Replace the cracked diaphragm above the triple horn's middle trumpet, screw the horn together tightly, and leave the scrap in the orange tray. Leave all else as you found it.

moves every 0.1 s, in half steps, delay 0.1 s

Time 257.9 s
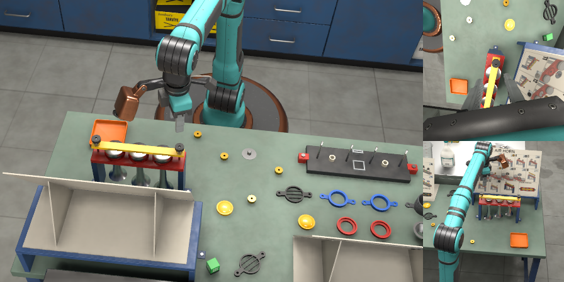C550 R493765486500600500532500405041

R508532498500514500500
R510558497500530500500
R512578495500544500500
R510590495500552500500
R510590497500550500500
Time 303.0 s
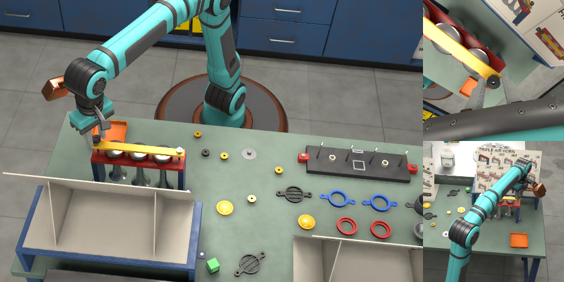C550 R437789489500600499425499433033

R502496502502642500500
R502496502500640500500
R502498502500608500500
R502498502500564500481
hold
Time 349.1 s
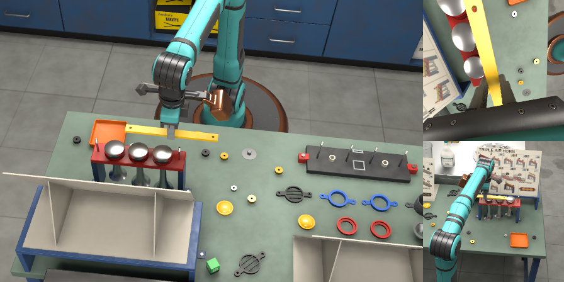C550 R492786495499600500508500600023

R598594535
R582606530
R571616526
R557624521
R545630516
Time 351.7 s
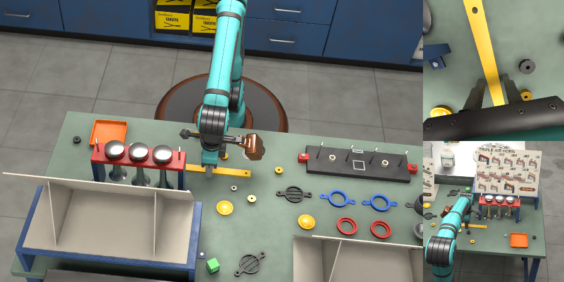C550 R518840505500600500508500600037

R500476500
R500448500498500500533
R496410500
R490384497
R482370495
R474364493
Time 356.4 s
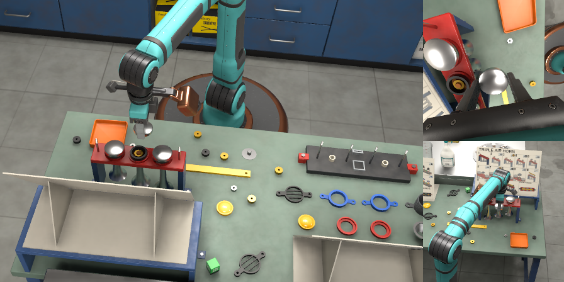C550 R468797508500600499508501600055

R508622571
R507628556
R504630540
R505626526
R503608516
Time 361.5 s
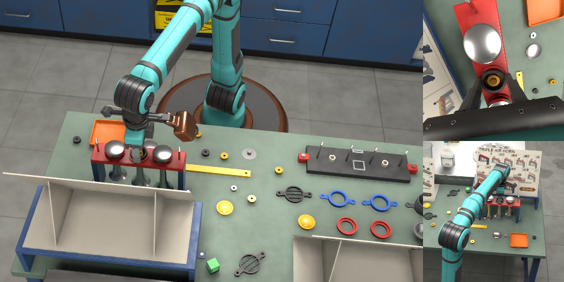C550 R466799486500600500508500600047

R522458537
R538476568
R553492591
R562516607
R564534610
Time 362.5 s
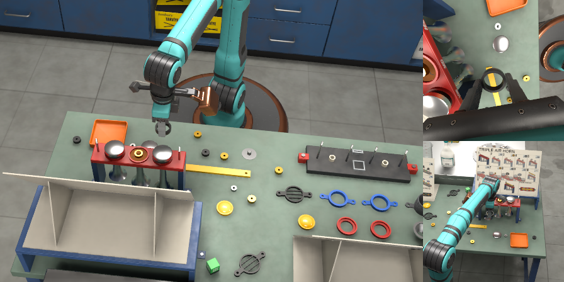C550 R483804516500600500508500600047

R528616548
R520620533
R513614523
R507596514
R504574508
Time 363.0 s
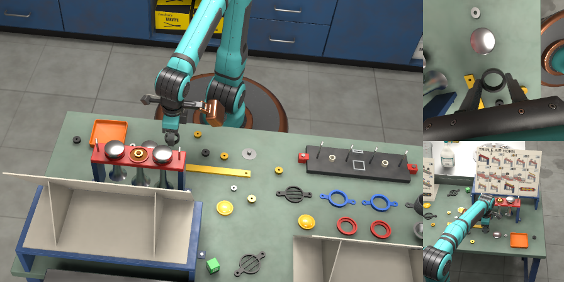C550 R488829525500600500508500600047

R502546506
R502524502
R502510502
R502502500500500500515
hold
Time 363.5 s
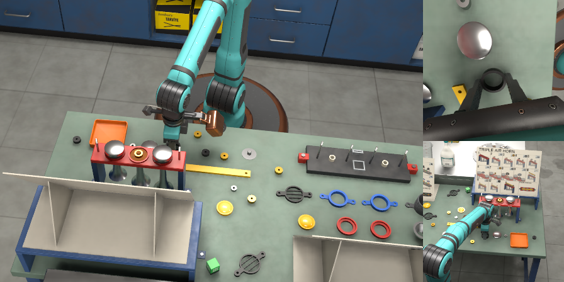C550 R489839526500600500508500600047

hold
hold
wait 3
R500474502
R500448500500500500473
R496412496
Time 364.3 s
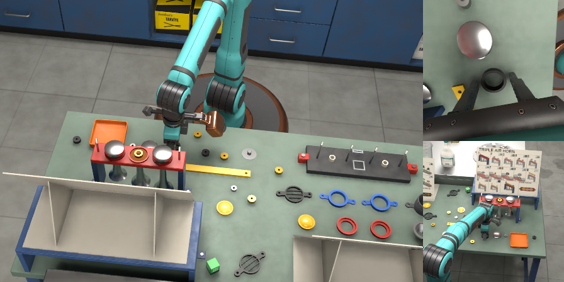C550 R489839526500600500508500600062

R493390490
R485374477
R480370465
R472376452
R465384440
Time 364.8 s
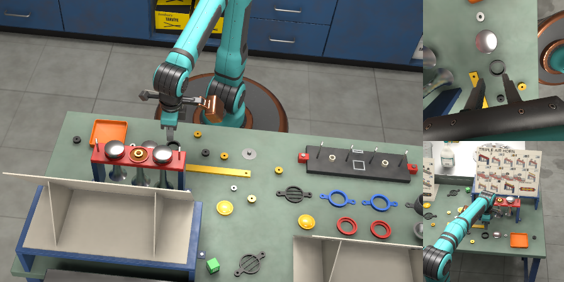C550 R487818523500600500508500600035

R456396426
R449410411
R443430401
R438448393
R438474393
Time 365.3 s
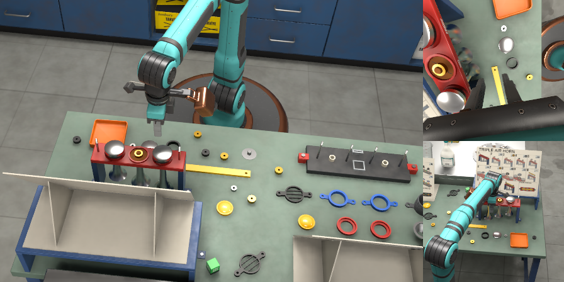C550 R478797507500600500508500600035

R439496397
R454520419
R471532446
R487530475
R496518494
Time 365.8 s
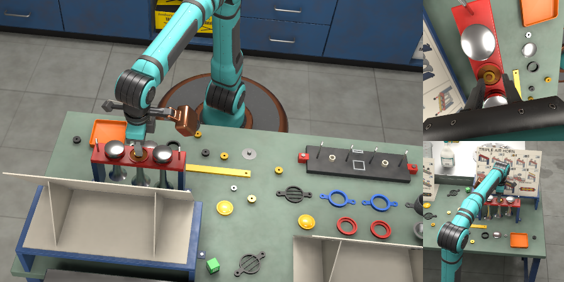C550 R467796488500600501508499600035

R500508500
hold
hold
R502498502500500500482
hold
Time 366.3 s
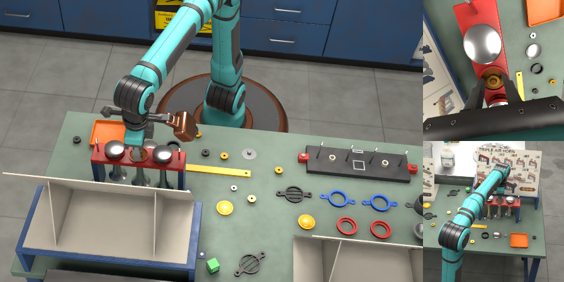C550 R466799486500600500508500600035

hold
hold
hold
R502498502498500500493
hold
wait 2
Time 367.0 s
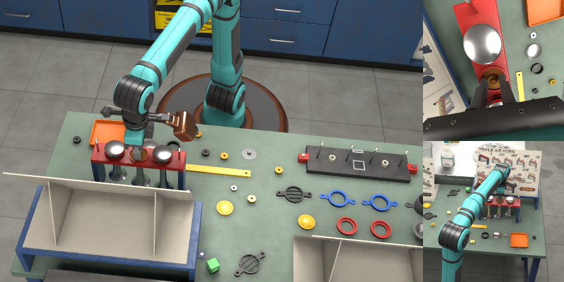C550 R466799487500600500508500600023

R502482502
R504466504
R517454515
R532456530
R561470555
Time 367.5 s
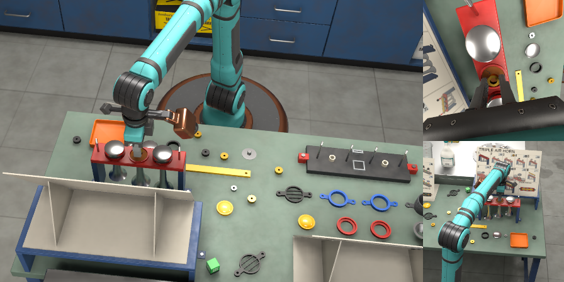C550 R467795487500600499508501600023

R582488576
R595512591
R599530595
R595550591
R590566585
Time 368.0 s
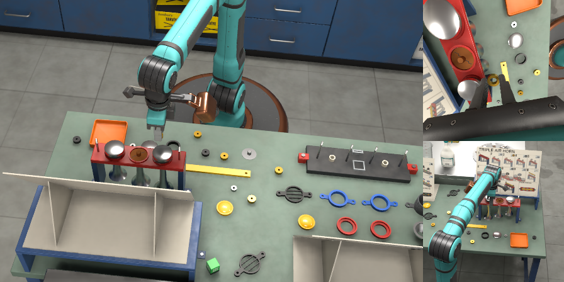C550 R482794501500600499508501600023

R582584576
R570598568
R559612557
R548620547
R536624534
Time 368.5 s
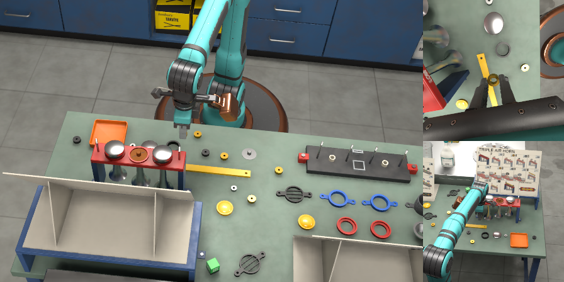C550 R498812517500600499508501600023

R525622525
R513604515500500500500
R508582508
R504550504
R502526504
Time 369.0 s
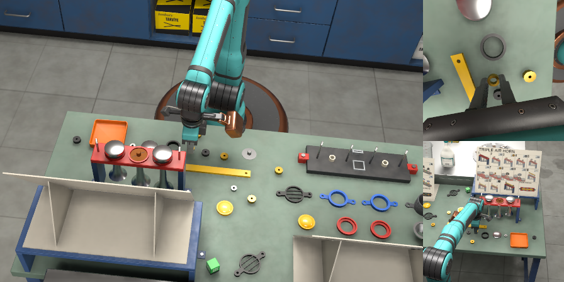C550 R503836522500600500508500600023

hold
R500500502500500500513
hold
hold
hold
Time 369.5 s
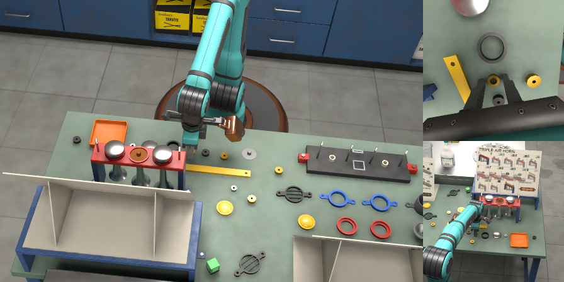C550 R503840522500600500508500600036

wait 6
R498476500
R498452500500500500490
R494416496
R490394493
R483378485
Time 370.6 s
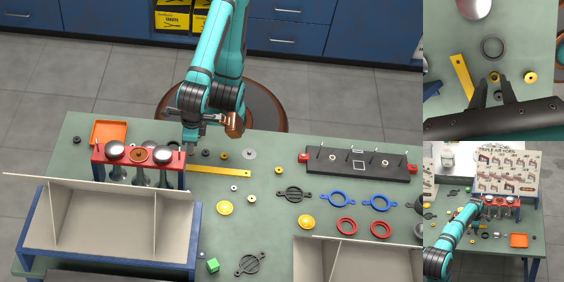C550 R503834522500600500508500600026

R475374479
R466378468
R454384459
R445394449
R435402438
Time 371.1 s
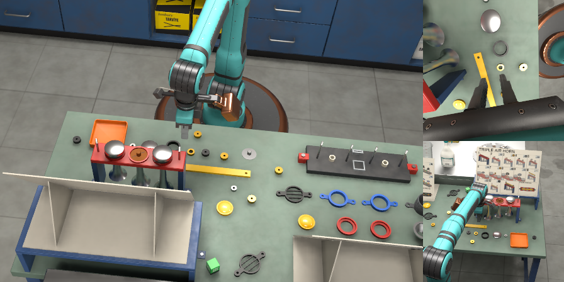C550 R497809516500600500508500600026

R426418430
R416434423
R410454417
R406474415
R410500415
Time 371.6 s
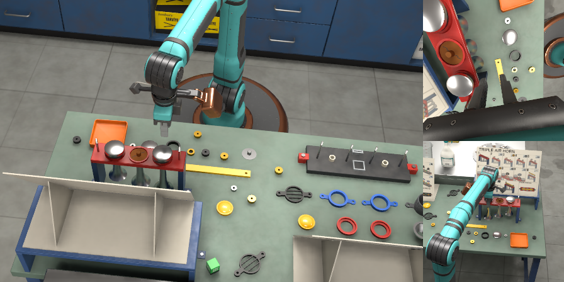C550 R482792502500600500508500600026

R418522424
R439538445
R462544466
R483534485
R496520496
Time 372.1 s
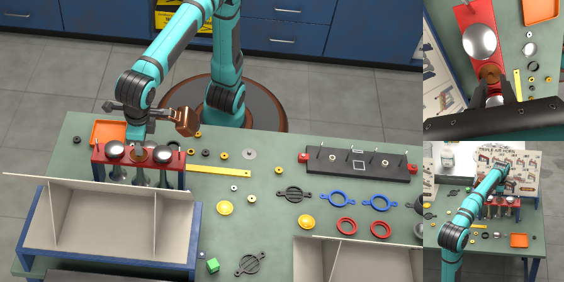C550 R467796487500600500508500600026

R500508500
hold
hold
R502498502500500500482
hold
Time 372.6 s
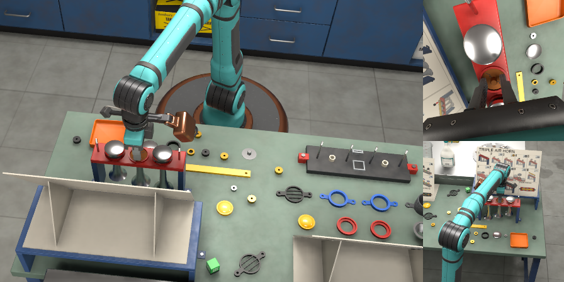C550 R466799486500600500508500600026

hold
hold
hold
R502498502500500500495
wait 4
R504498502
hold
hold
R502478502
R500460506
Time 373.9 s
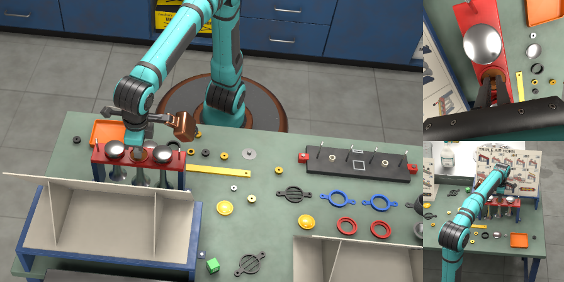C550 R466799487500600500508500600011

R487444525
R471446551
R452460582
R438478605
R432498619
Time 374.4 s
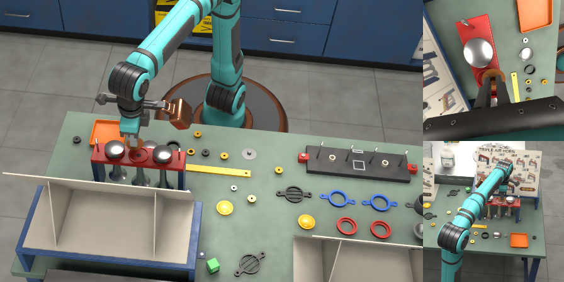C550 R462791493500600500508500600011

R429514620
R430530618
R432546615
R436562609500500502500
R441578601
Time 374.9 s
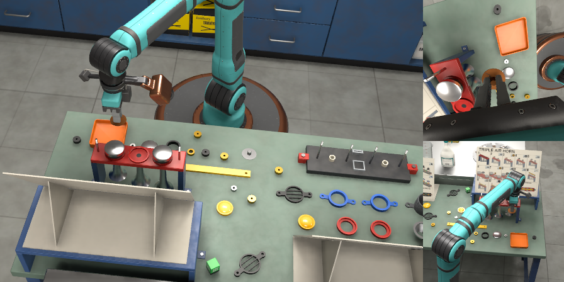C550 R447794516501600500508500600011

R449594587
R456608574
R469616554
R480614539
R489594521
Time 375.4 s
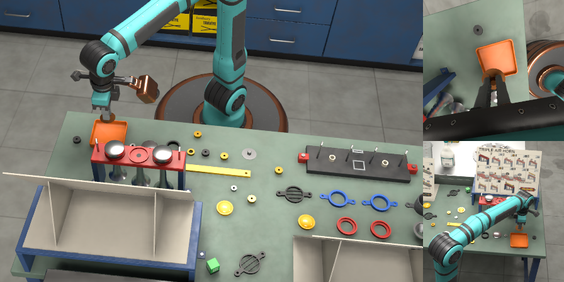C550 R436814533500600499508501600011

R495570512
R500538506
R502518504
hold
hold
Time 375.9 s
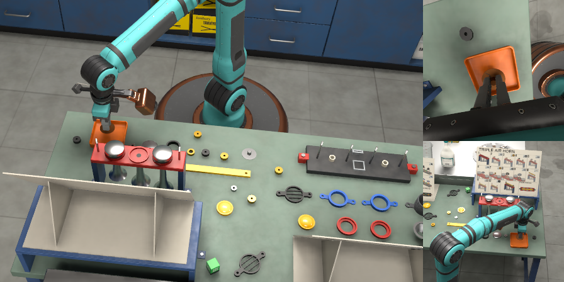C550 R435829536500600500508500600011

hold
R502514500
R502532500
R502548500
R502548502
R502536502
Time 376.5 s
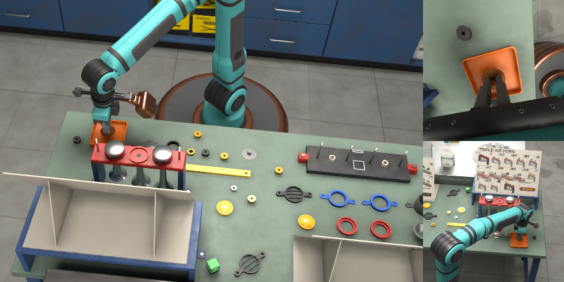C550 R435833536500600500508500600011

R502520502
hold
R502500502500500500514
hold
hold
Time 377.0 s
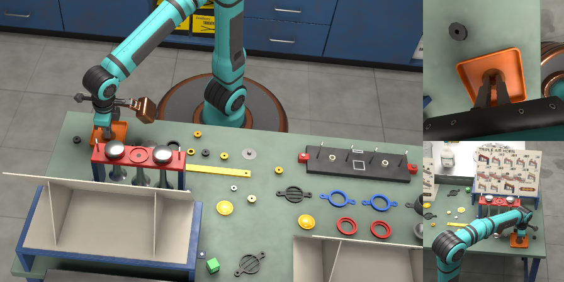C550 R435838536500600500508500600011

hold
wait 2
R508474500
R520452499
R552430495
R587428493
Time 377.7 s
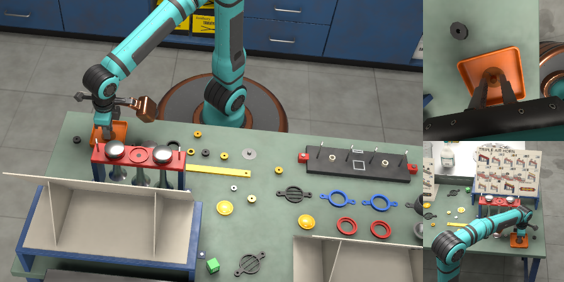C550 R436836536500600500508500600025

R617436488
R631446487
R637460485
R641470486
R643476486
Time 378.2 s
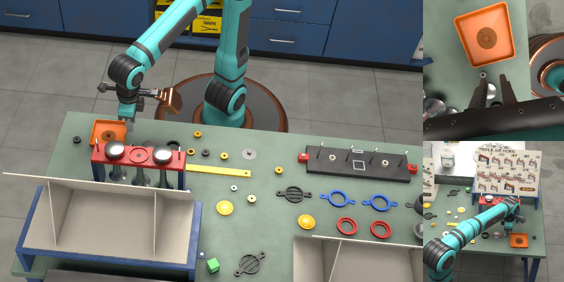C550 R457823534499600500508500600025

R645480486
R645486484
R645490484
R645496484
R645498486
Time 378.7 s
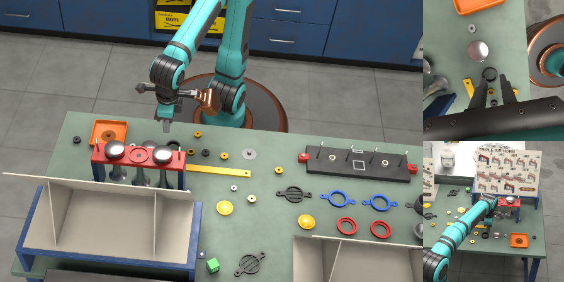C550 R487820530499600500508500600025

R645502486
R645506486
R643512484
R643516484
R643522484
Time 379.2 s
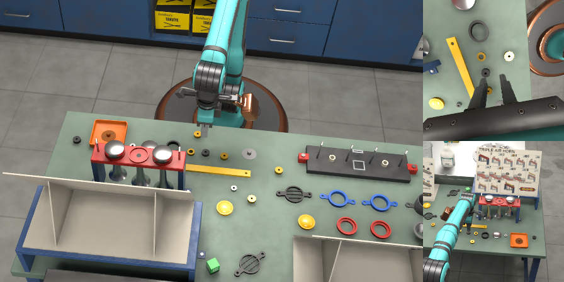C550 R516820527499600500508500600025

R639528485
R631540487
R615548488
R585552491
R552548495
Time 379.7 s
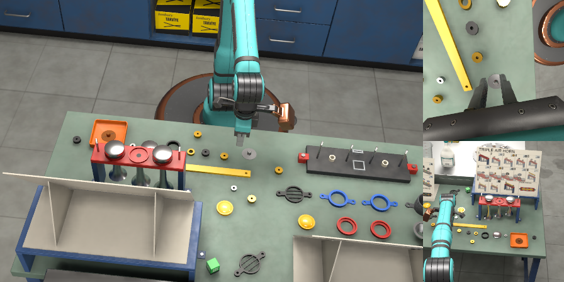C550 R544827524499600500508500600025

R526532497
R510518501
hold
hold
hold
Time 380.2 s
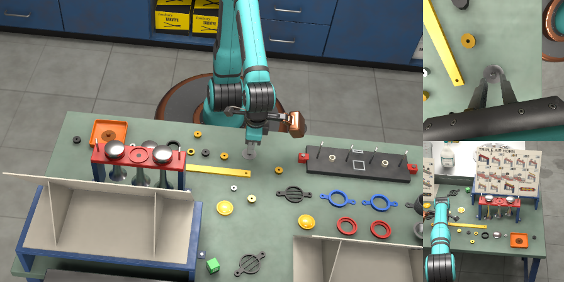C550 R551834523500600500508500600025

hold
hold
R498498500
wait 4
R500506502
R500516502
R502526502
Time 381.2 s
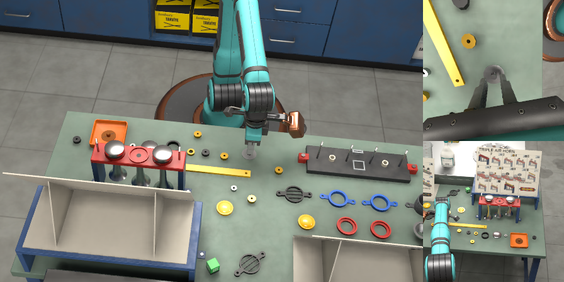C550 R551834523500600500508500600025

R502526502
R500522502
R500514502
hold
hold
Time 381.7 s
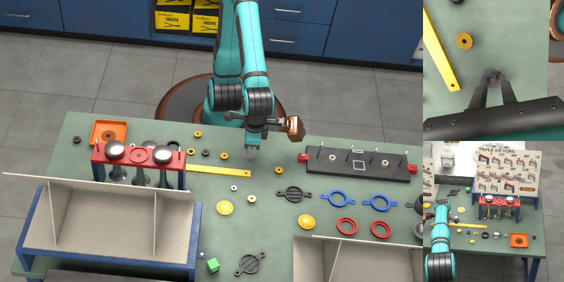C550 R551839523500600500508500600025

hold
R500498502500500500482
hold
hold
hold
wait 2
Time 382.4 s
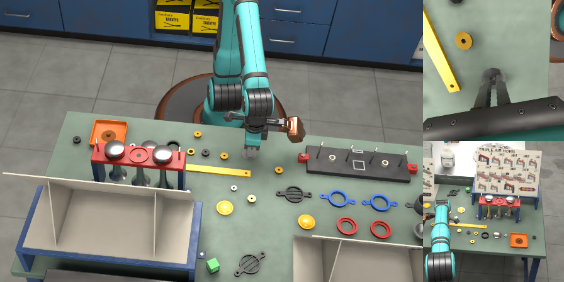C550 R551839523500600500508500600011

hold
R500498502500500500495
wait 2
R498474500
R496448500
R488412495
R478390493
R463376486
R449374481
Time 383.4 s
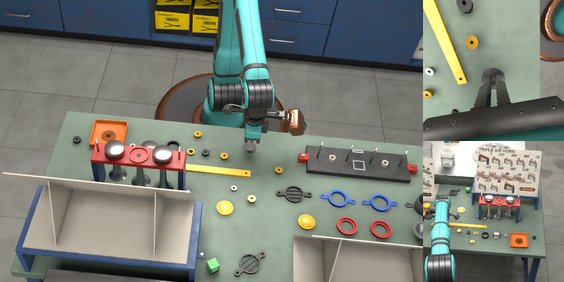C550 R549828522500600500508500600011

R433382474
R420390468
R408404463
R398414458
R390426456
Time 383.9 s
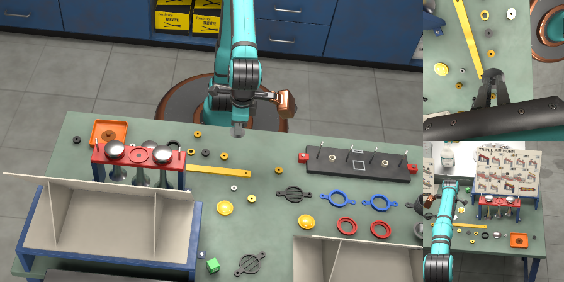C550 R536804516501600500508500600011

R384434454
R380446452
R377454449
R375464447
R373472447
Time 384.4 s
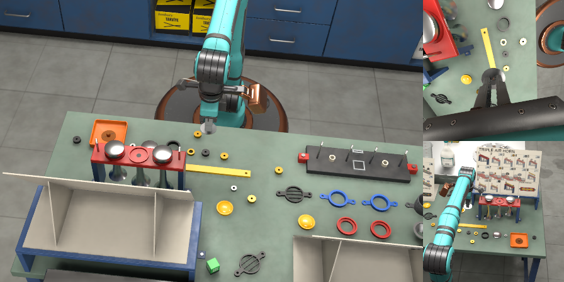C550 R513791506501600500508500600011

R371482447
R371490447
R371500447
R373510449
R380524452
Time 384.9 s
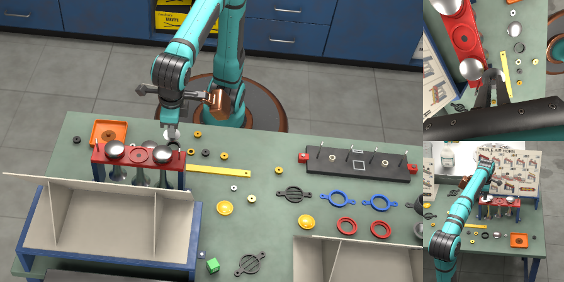C550 R487787495501600500508500600011

R394536458
R425544470
R457544484
R482530495
hold
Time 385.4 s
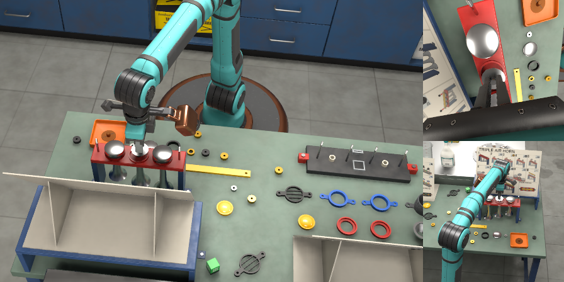C550 R467794487500600500508500600011

hold
R502498500
hold
hold
hold
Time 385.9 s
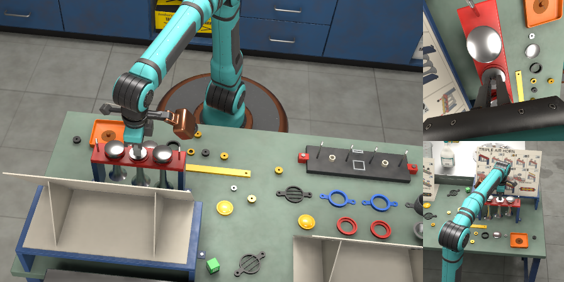C550 R466796486500600500508500600011

hold
R504496502
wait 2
R504498502
R504502502
R504504502
R502506502
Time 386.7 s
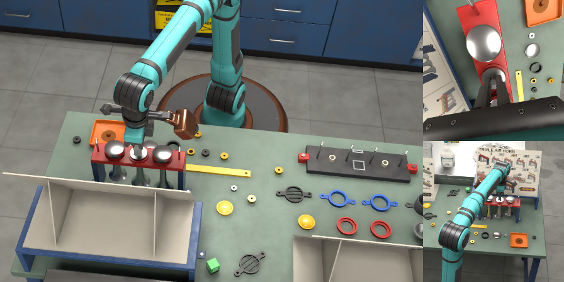C550 R466797486500600500508500600011

R502506502
R502506502
R502508502
R502508502
hold
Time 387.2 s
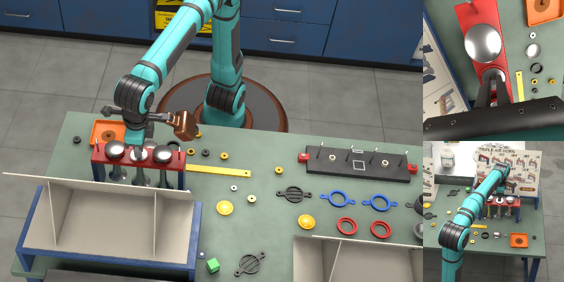C550 R466798486500600500508500600011

R502504502
hold
hold
R502498502498500500514
hold
hold
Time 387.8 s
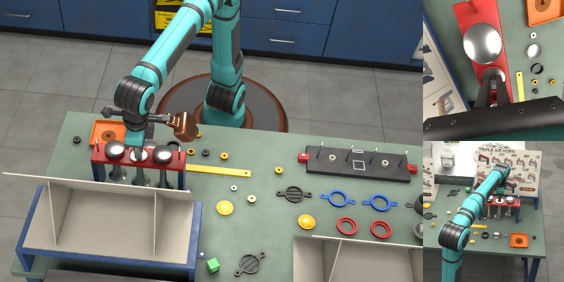C550 R466799486500600500508500600022

hold
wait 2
R504480502
R508464506
R527454525
R548456547500500500510
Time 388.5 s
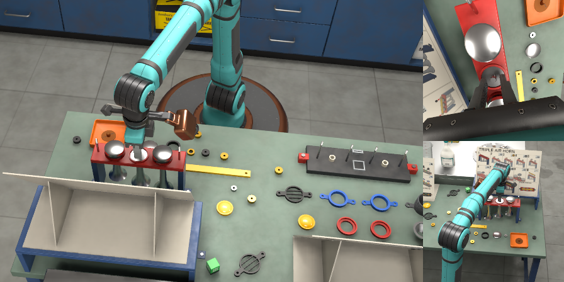C550 R467796487500600499508501600025

R572470570
R588486583
R593510587
R593528587
R590546585
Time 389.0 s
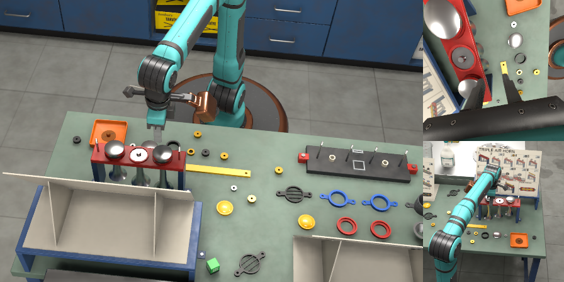C550 R482793501500600499508501600035

R584562581
R576576574
R567590566
R555604555
R546612543
